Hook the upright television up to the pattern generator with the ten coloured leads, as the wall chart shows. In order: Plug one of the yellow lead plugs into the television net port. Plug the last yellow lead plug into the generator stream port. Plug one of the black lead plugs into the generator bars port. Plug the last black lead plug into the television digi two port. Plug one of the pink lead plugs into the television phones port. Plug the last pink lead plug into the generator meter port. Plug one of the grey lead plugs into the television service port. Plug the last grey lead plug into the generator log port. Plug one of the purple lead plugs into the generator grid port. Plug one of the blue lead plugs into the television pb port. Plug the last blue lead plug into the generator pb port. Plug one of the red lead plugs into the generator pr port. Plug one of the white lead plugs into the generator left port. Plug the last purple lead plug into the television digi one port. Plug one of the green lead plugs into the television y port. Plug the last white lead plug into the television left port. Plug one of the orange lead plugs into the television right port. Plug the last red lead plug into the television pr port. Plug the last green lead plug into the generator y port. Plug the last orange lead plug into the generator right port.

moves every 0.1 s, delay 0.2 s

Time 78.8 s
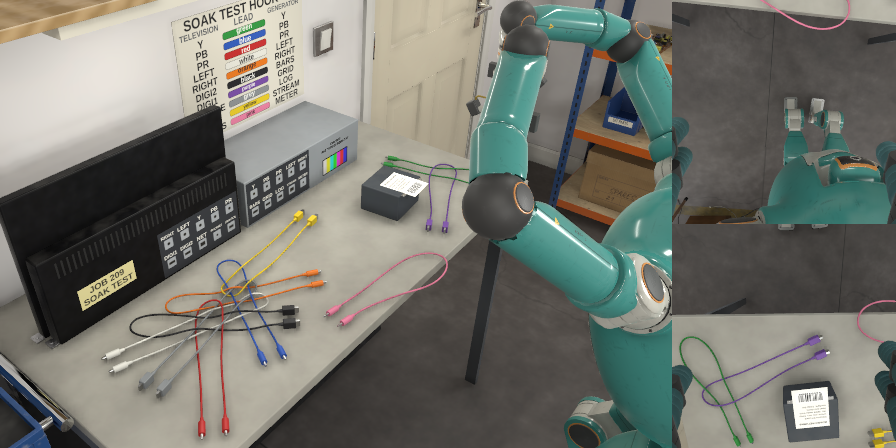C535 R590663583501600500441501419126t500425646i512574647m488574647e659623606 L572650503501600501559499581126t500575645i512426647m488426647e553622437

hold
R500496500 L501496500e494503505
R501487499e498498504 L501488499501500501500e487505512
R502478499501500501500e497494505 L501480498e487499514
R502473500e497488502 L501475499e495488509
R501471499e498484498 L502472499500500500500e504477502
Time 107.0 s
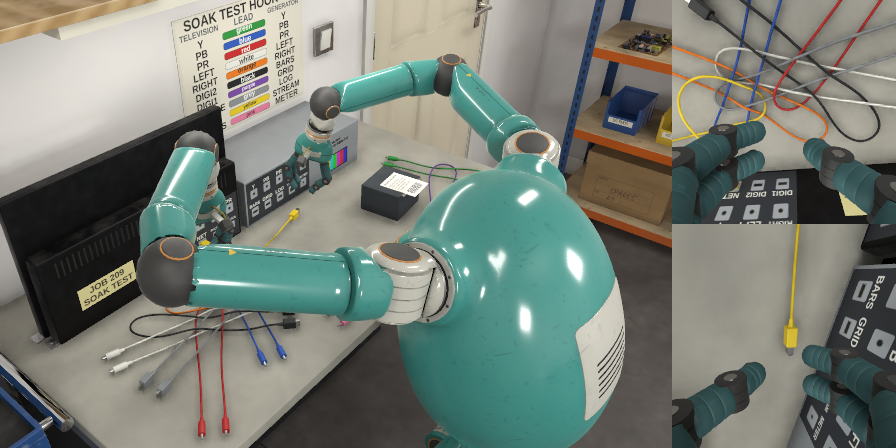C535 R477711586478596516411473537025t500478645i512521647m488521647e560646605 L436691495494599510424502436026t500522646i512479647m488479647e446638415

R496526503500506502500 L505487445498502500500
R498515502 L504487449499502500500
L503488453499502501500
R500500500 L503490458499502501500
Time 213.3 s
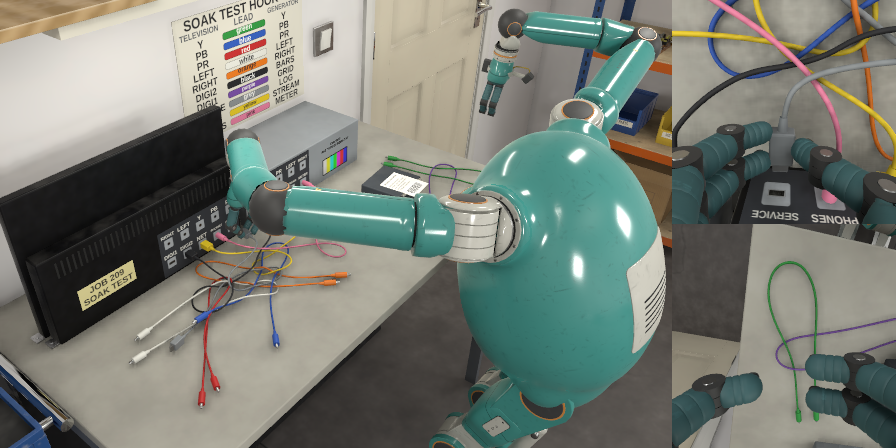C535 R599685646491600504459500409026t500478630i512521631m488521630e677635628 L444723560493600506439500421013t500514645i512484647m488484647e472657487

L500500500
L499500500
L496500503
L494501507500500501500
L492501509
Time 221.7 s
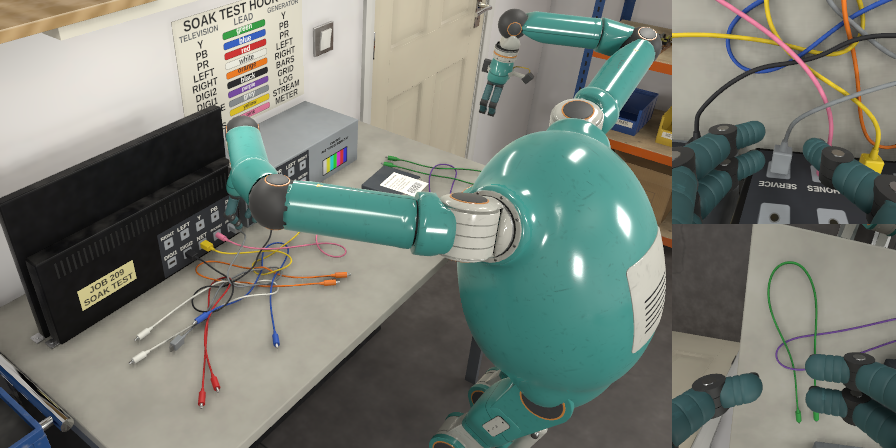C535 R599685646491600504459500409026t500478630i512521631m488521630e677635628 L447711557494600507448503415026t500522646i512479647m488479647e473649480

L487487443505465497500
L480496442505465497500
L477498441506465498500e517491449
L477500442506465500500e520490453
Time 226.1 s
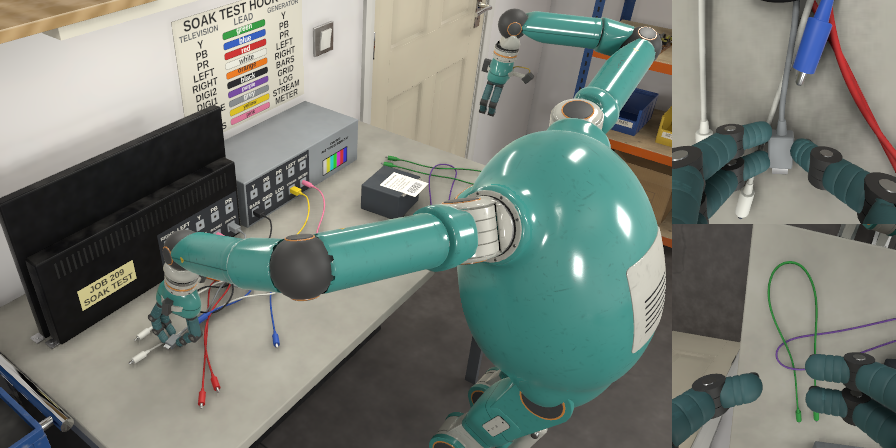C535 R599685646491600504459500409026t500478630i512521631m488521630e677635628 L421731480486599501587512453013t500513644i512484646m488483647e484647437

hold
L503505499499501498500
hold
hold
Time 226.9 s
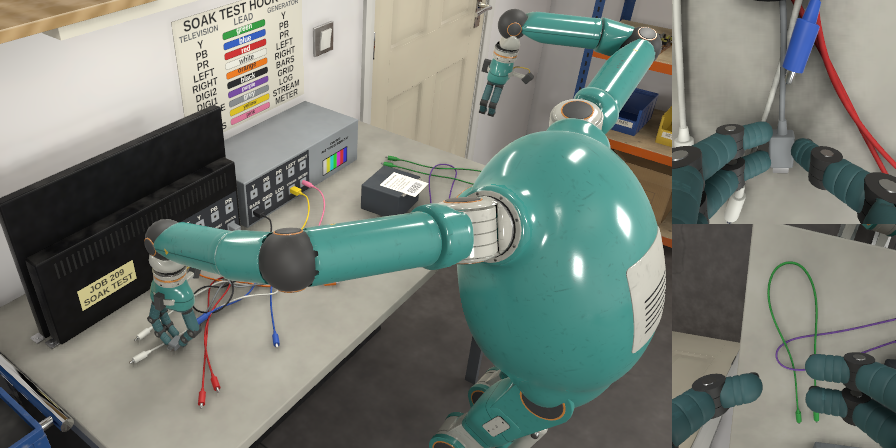C535 R599685646491600504459500409026t500478630i512521631m488521630e677635628 L422727480497600495588500452013t500514644i512484646m488484646e482648441

L506452510500514500500
L511452520500519500500
L520463535500522500500t500490496i500509497m500508497
L527478547500523499500t500488496i500510497m500509497e496493512
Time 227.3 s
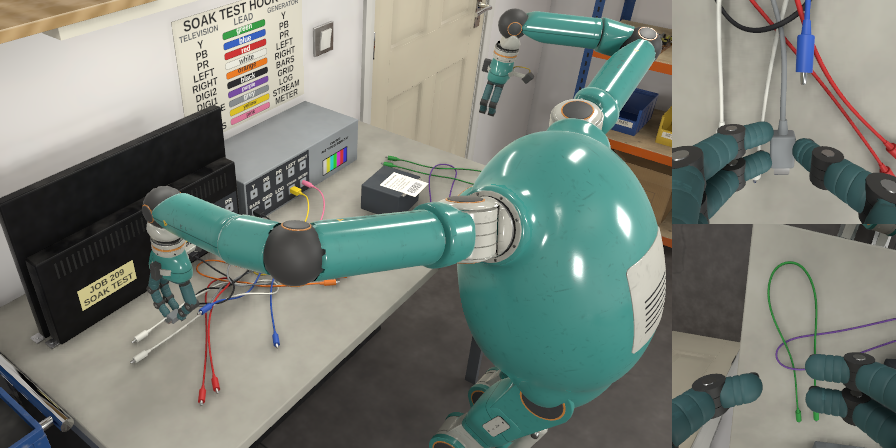C535 R599685646491600504459500409026t500478630i512521631m488521630e677635628 L424708484496600496577501437013t500515644i512485646m488484646e484643440

L530491553500523499500t500487495i500511496m500511496e493496519
L531497555500523499500t500486494
L532502555500523499500i500512495
L532499556500523500500
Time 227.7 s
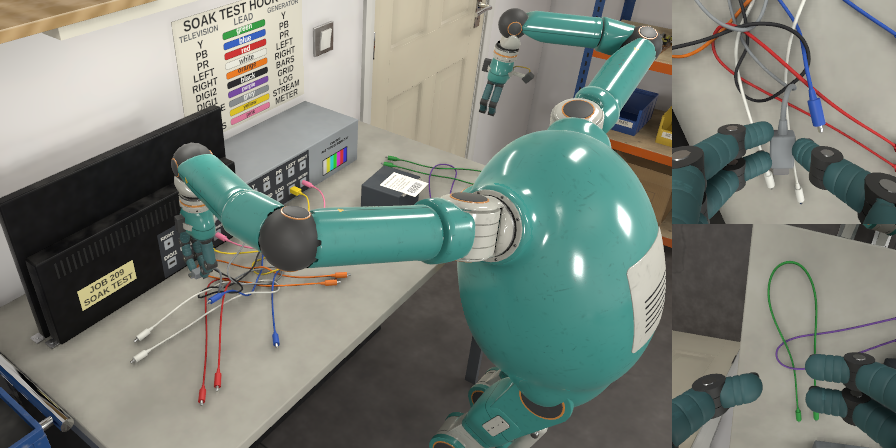C535 R599685646491600504459500409026t500478630i512521631m488521630e677634628 L436703506496600497551500414013t500514644i512485646m488484646e481641446

L531500555500523500500
L531500556501523499500t500489496i500510497m500509497e490500536
L532500556501523499500t500491497i500508498m500508498
L532500555501522499500i500508497
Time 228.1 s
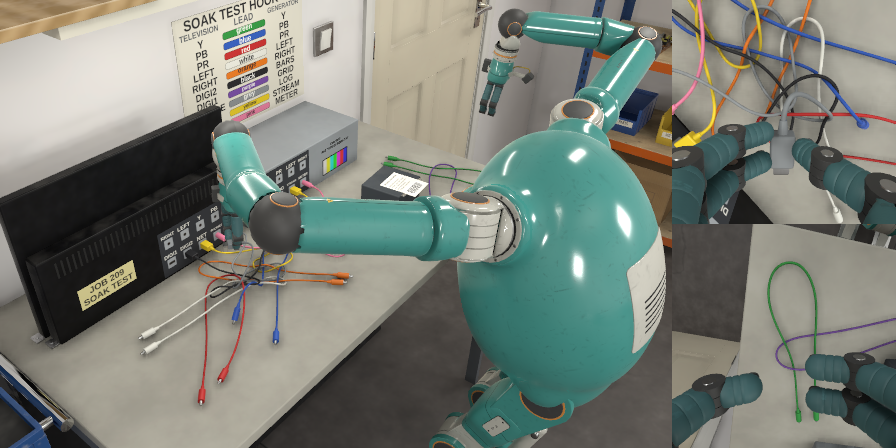C535 R599685646491600504459500409026t500478630i512521631m488521630e677634628 L449703530496600499519500402013t500514644i512485646m488484646e476643460

L531500555500522499500
L531500555500523500500t500490496
L531500555501523500500e501502550
L531500556501523500500e505501551
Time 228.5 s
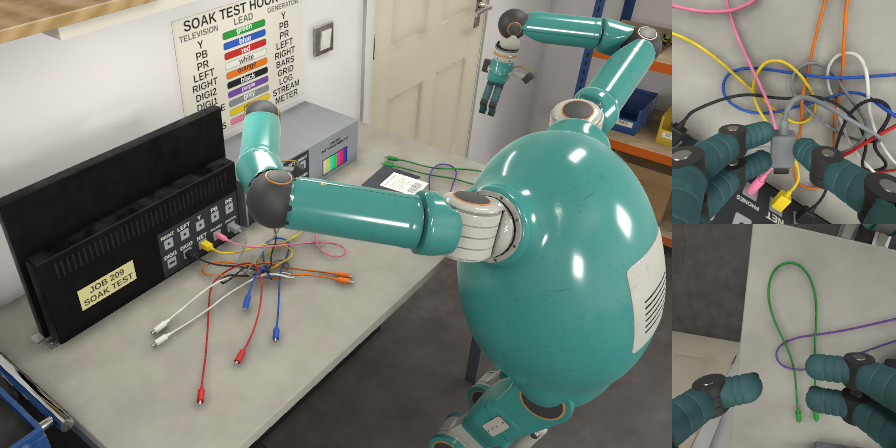C535 R599685646491600504459500409026t500478630i512521631m488521630e677634628 L462703554496600500485500401013t500515645i512485646m488485647e473644480

L530502555500523500500t500488495i500508497m500509497e509503553
L528506555500523500500t500487494i500509496m500510496e513506554
L519517550501520500500t500485494i500511496m500511496
L509526545501518500500
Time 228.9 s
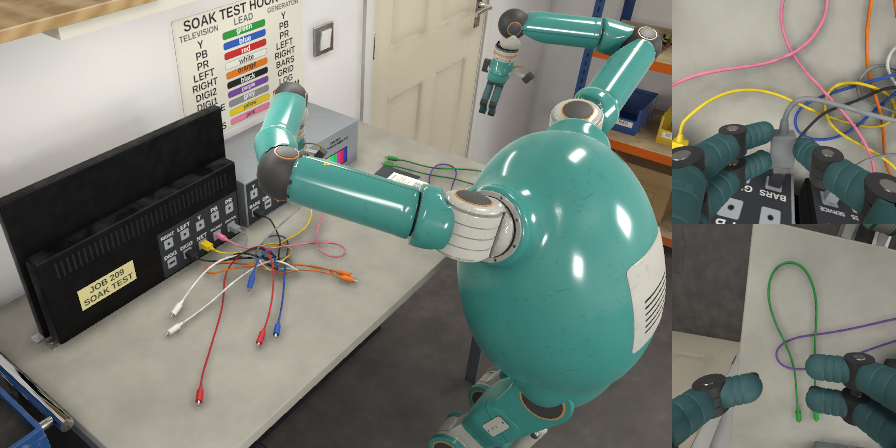C535 R599685646491600504459500409026t500478630i512521631m488521630e677634628 L474704577497600501452500412013t500515645i512485646m488484647e477646503

L498533532500512500500t500486494
L491533522501506500500
L489529514
L490523509
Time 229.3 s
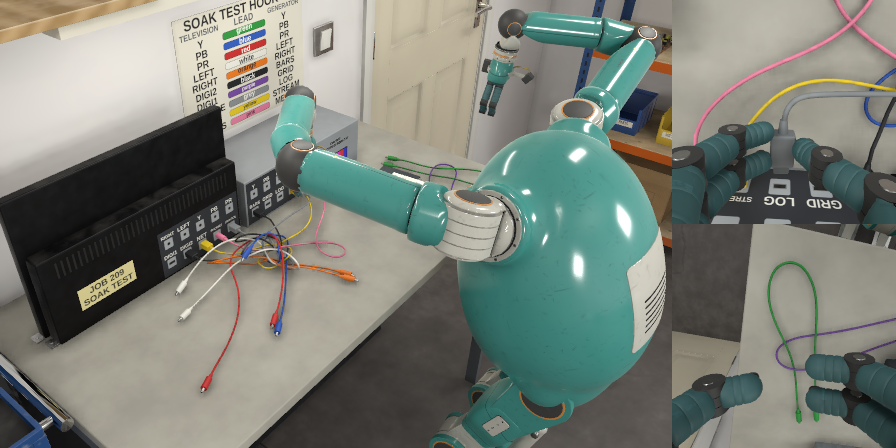C535 R599685646491600504459500409026t500478630i512521631m488521630e677634628 L475716593499600502436500423012t500514645i512485646m488485646e482654518

L494513505
L498505501
L500500500500500501500
hold
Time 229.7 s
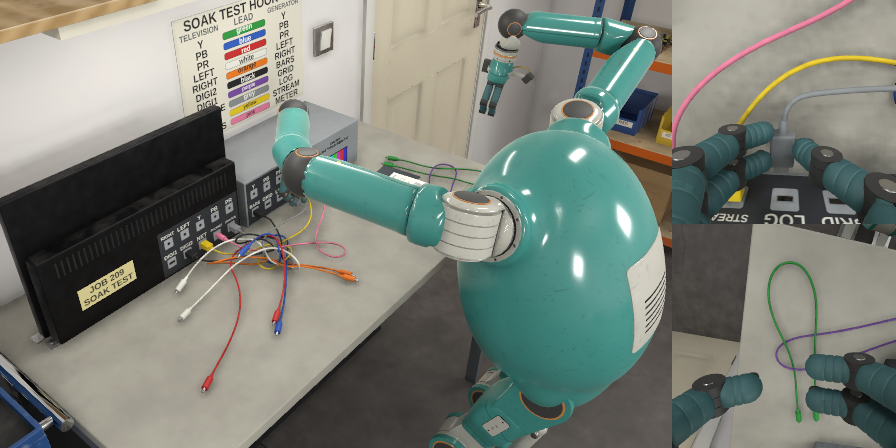C535 R599685646491600504459500409026t500478630i512521631m488521630e677634628 L472723595498600502436501423012t500514645i512485646m488485646e484658521

hold
hold
hold
hold
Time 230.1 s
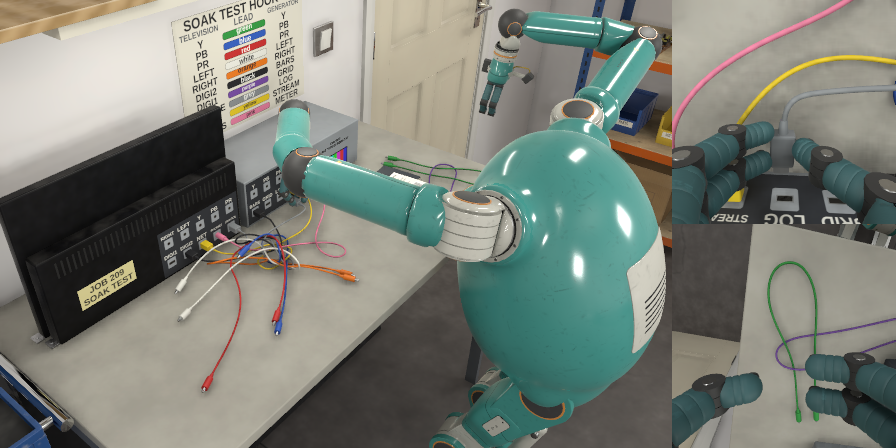C535 R599685646491600504459500409026t500478630i512521631m488521630e677634628 L472723595498600502436500423012t500514645i512485646m488485646e484658521

hold
L495501503498499501500
L491501507497499502500
L490501508496499503500
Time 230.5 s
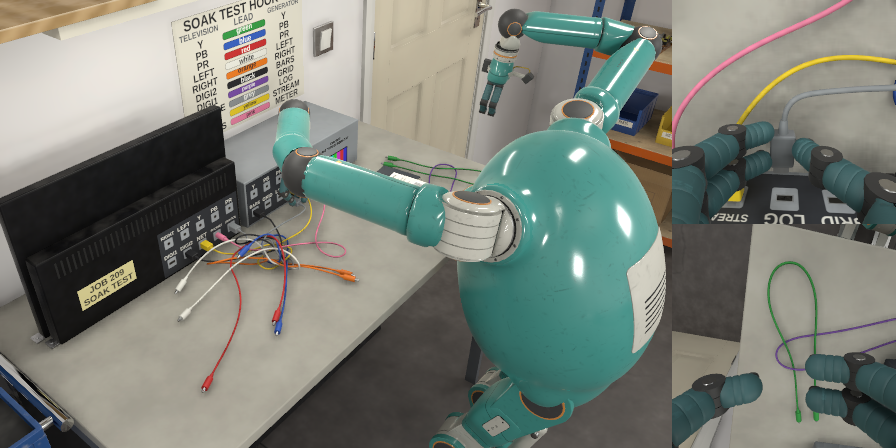C535 R599685646491600504459500409026t500478630i512521631m488521630e677634628 L471723595497600501436499423012t500514645i512485646m488485646e485658522

L490501507496499503500
L492501506498499502500
L494501504
L496501503
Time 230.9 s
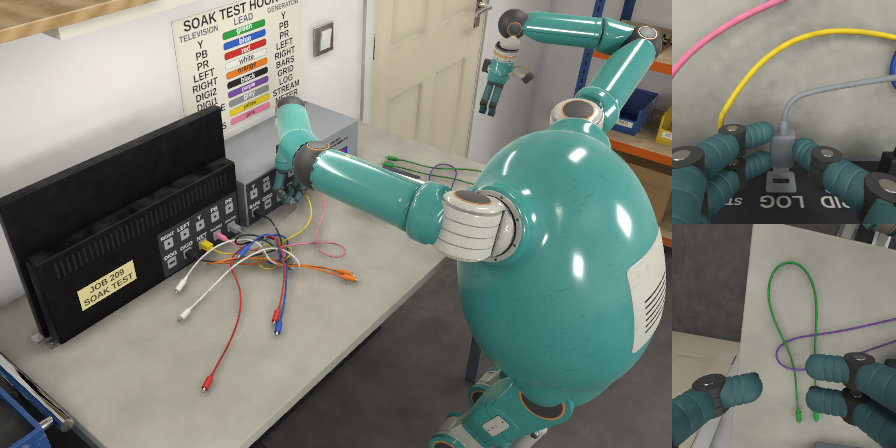C535 R599685646491600504459500409026t500478630i512521631m488521630e677634628 L467723598494600496437493422012t500514645i512485646m488485646e490659529

L497500503
L497500503
L497501503
hold
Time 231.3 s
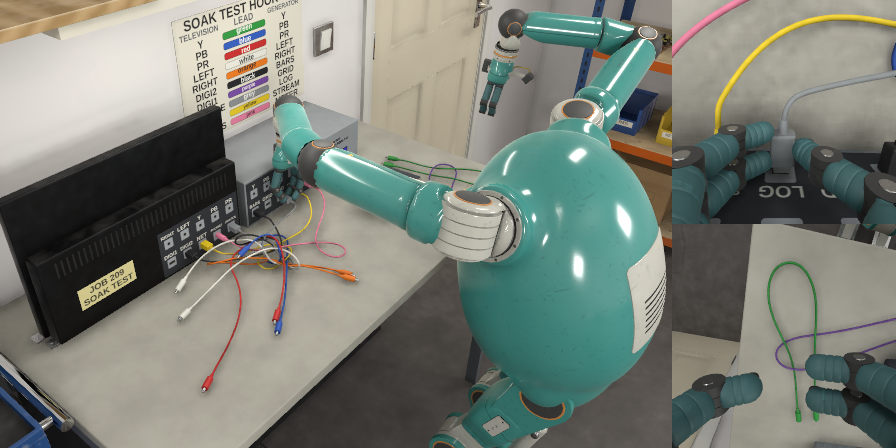C535 R599685646491600504459500409026t500478630i512521631m488521630e677634628 L466723599494600496437493422012t500514645i512485646m488485646e491659531

hold
hold
L497501503t500483492i500513495m500514494
L496501504t500475486i500520491m500520490
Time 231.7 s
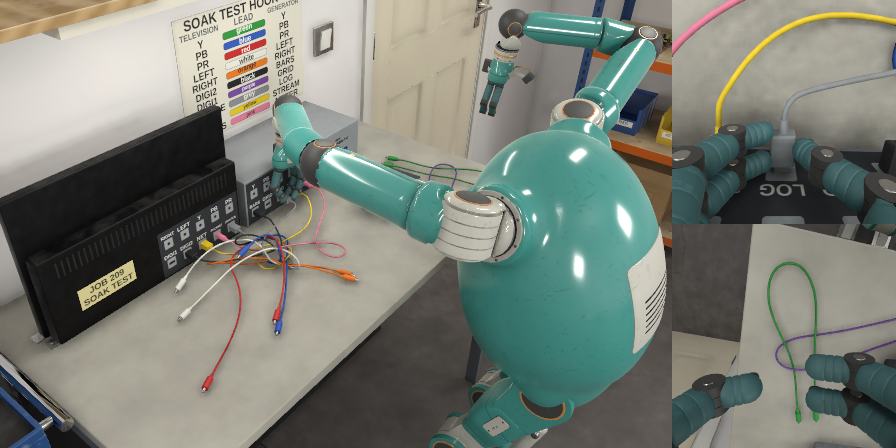C535 R599685646491600504459500409026t500478630i512521631m488521630e677634628 L466723599494600496438493422012t500514645i512485646m488485646e492659531

L494501504t500474485i500521491m500521490
L493501505t500473485i500522490m500522490
L492501506
L491501506
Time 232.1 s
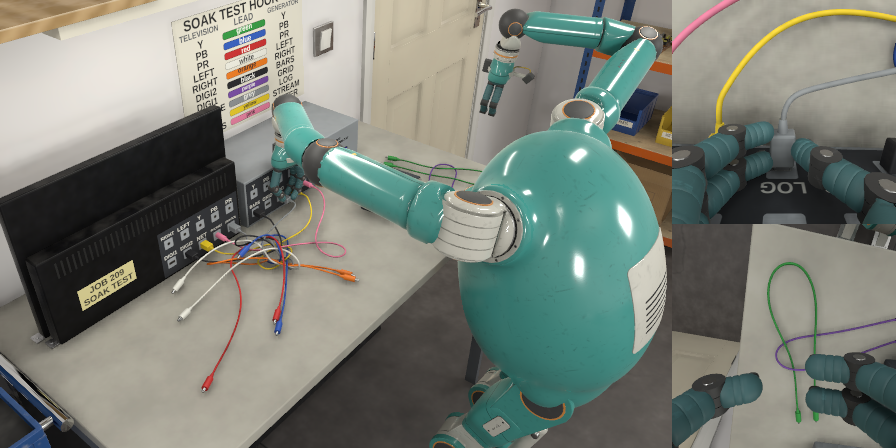C535 R599685646491600504459500409026t500478630i512521631m488521630e677634628 L465723600494600496437493422011t500514644i512485646m488485646e493660533

L490501507
L490501507
hold
L498502502499499499500
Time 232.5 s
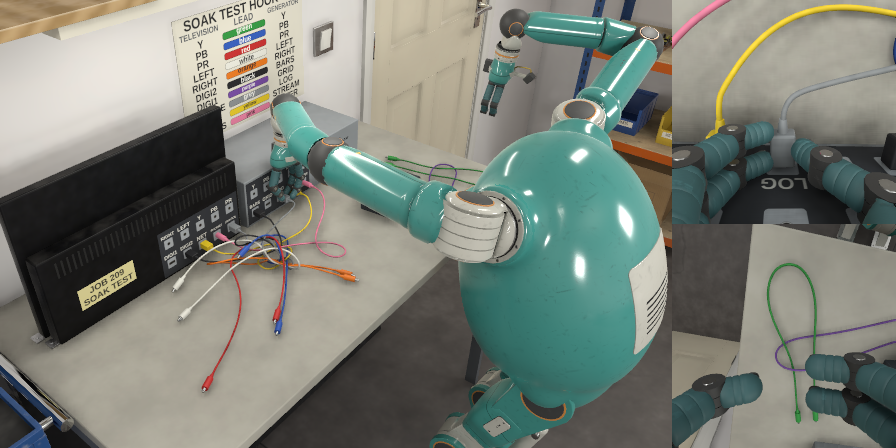C535 R599685645491599504459500409026t500478630i512521631m488521630e677634628 L465723600494600496436493423011t500514644i512485646m488485646e495660535

L498502502499499499500
hold
hold
hold
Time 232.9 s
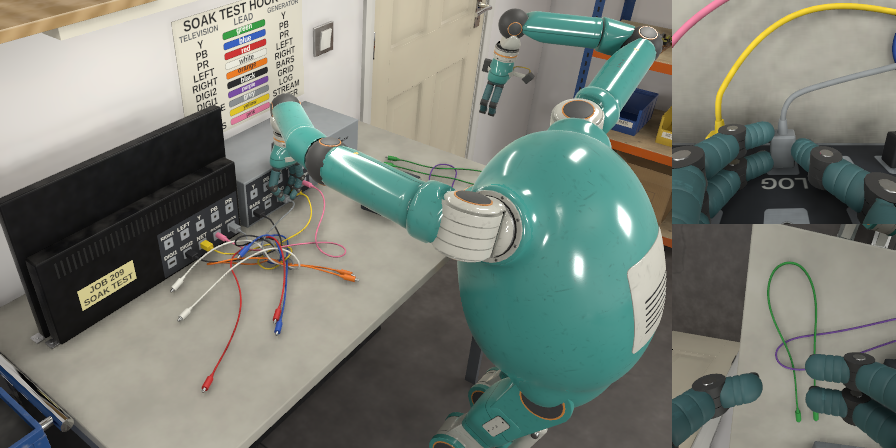C535 R599685646491600504459500409026t500478630i512521631m488521630e677634628 L465723600495600495436493424011t500514644i512485646m488486646e494660534

L499501502
L499501501
L499501500
L500501499
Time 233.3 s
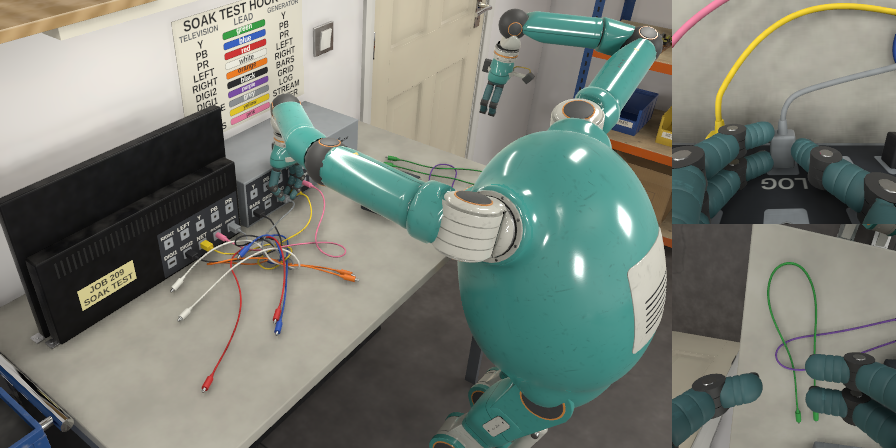C535 R599685646491600504459500409026t500478630i512521631m488521630e677634628 L465723600495600495436493424011t500514644i512485646m488485646e494660534

L500501500t500469481i500527487m500526487
Lt500468480i500528486m500527486
Lt500481491i500516494m500516494
L499501500t500498500i500501500m500501500
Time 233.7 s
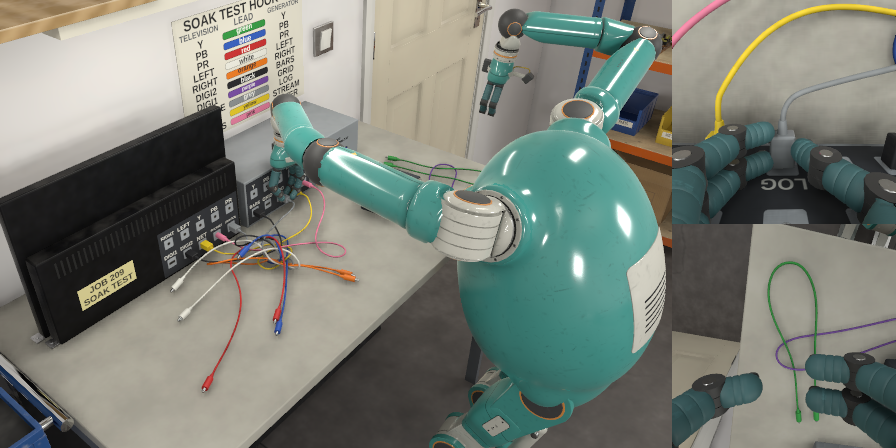C535 R599685646491600504459500409026t500478630i512521631m488521630e677634628 L465723600495600495436493423011t500513644i512485646m488485646e493660533

Lt500501500i500498500m500499500
Lt500502500i500497500m500497500
Lt500502499
hold
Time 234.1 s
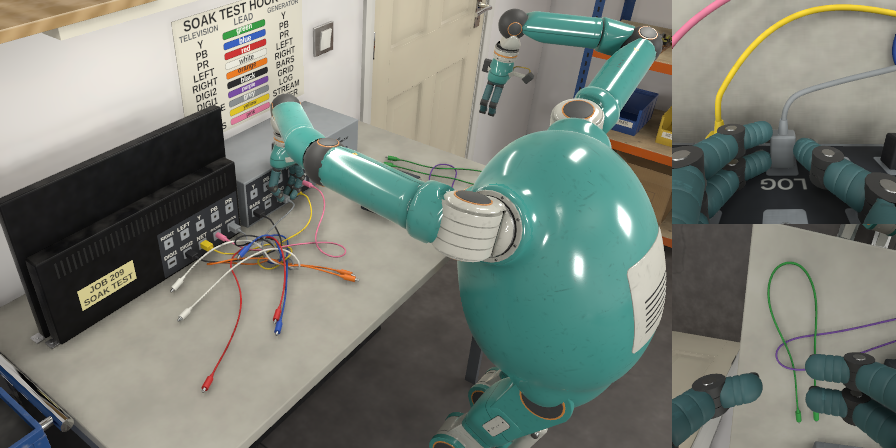C535 R599685646491600504459500409026t500478630i512521631m488521630e677634628 L465723600495600495436493423016t500516645i512483647m488484647e494660533

Lm500498500
hold
L500501500502500500500m500497500
L502502497508500501500
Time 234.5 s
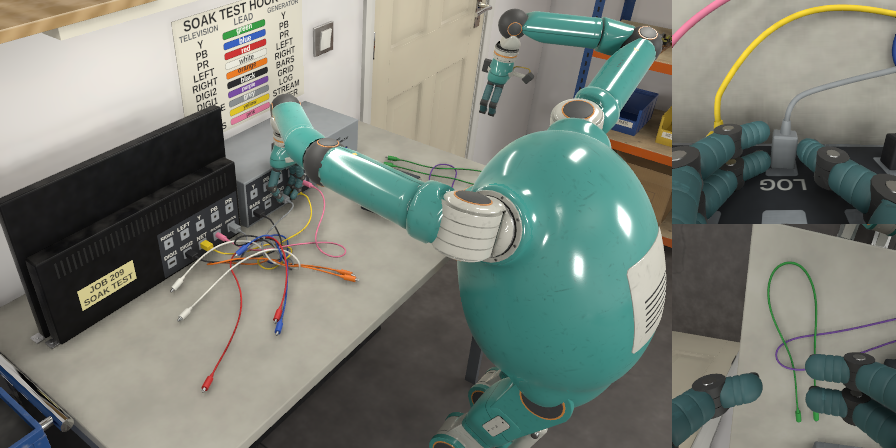C535 R599685646491600504459500409026t500478630i512521631m488521630e677634628 L465723600495600495436493423018t500518644i512482647m488483646e494660533

L504502495510500502500
L504501496506500501500
Li500499500m500501500
Lm500501500
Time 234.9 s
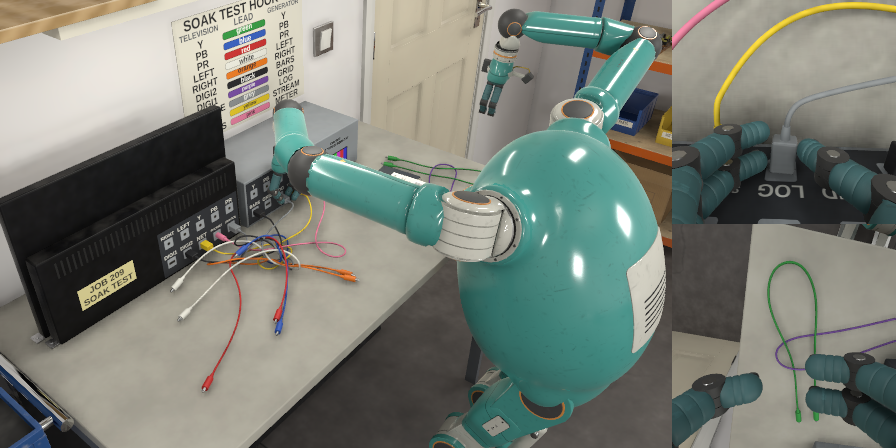C535 R599685646491600504459500409026t500478630i512521631m488521630e677634628 L466724599492600506436499423020t500518644i512482647m488480646e486660523

Lt500503501i500506499m500504500
Li500506499m500504500
Li500505500m500504500
Li500504500m500504500
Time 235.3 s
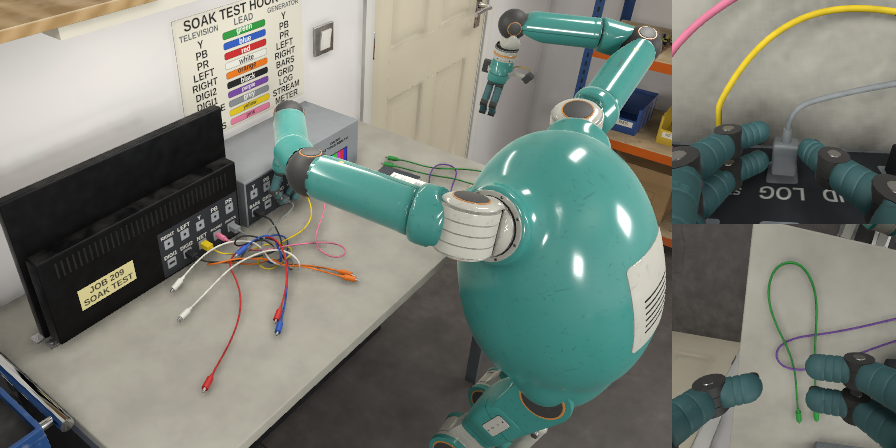C535 R599685646491600504459500409026t500478630i512521631m488521630e677634628 L466724599493600506436500423019t500520645i512485646m488483646e486660523

Li500504500m500504500
Li500505500m500499500
Li500505500m500499500
Li500505500
